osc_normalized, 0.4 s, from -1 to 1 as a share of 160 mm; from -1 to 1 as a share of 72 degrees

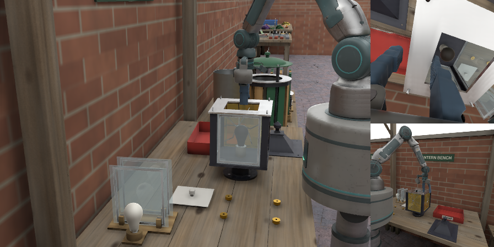R 437 -248 289, 1 0 -100, -15 99 0, 63. Base. Camera 81 1335 684, 34 -89 -29, -93 -36 -1

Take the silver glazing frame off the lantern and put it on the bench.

[0.003, -0.019, -0.039, 0.000, 0.000, 0.000, -0.39, 0.000, 0.000, 0.000]
